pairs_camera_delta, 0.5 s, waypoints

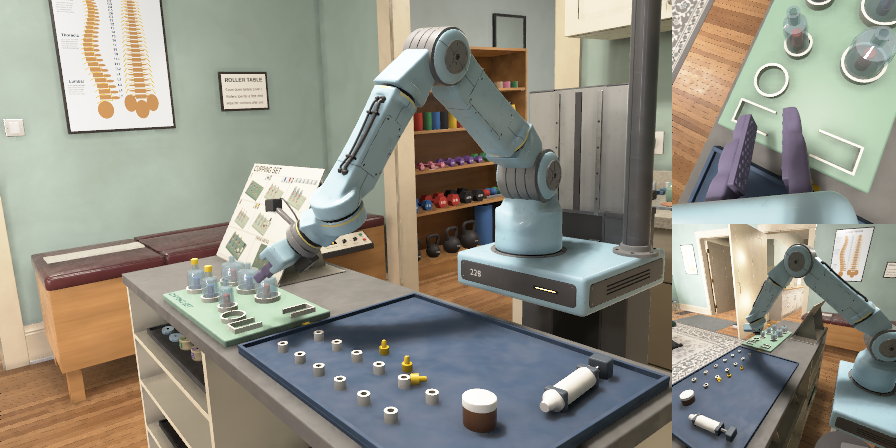R -124 88 1003, -66 61 44, 41 -19 89, 24. Base. Camera 373, -6 -98 -18

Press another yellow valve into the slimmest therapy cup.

position x=+138 y=+18 z=-149 rotation rx=-7.6 ry=-6.3 rz=-22.5 | base forward=+0 left=+0 turn_left=+0.0
